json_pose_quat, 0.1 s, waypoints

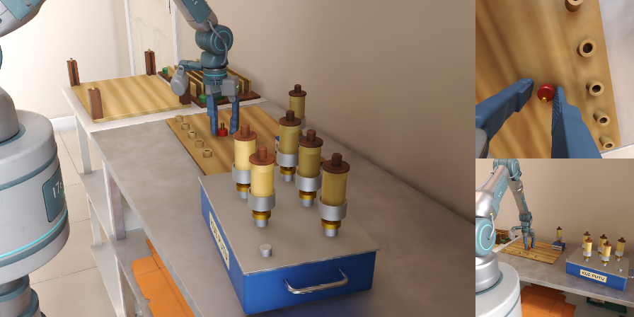R 534 304 27, 0 0 -100, -94 34 0, 38. Base. Camera 456 -1042 572, 9 90 -43, 99 -10 -1
{"arm": {"position": [0.534, 0.304, 0.027], "rotation": [0.002, -0.572, 0.820, 0.001], "gripper": 0.038}, "base": [0.000, 0.000, 0.000]}

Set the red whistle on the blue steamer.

{"arm": {"position": [0.535, 0.304, 0.024], "rotation": [0.003, -0.572, 0.820, 0.002]}}
